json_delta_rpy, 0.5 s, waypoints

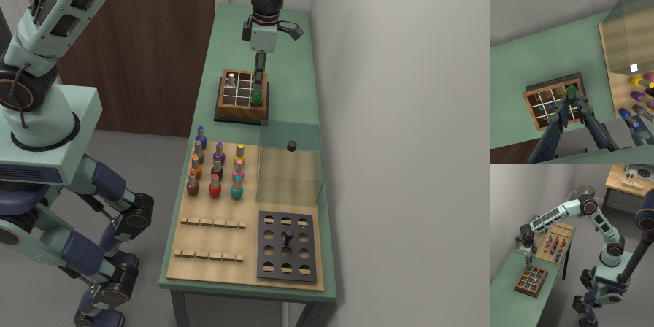R 522 228 128, 0 0 -100, -1 -100 0, 16. Camera 482 -634 779, 2 65 -76, 100 5 7

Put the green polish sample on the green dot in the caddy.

{"arm": {"position": {"x": -0.1, "y": -0.3, "z": -39.9}, "rotation": {"roll": 0.1, "pitch": -0.1, "yaw": 0.0}, "grip": 0.00}}
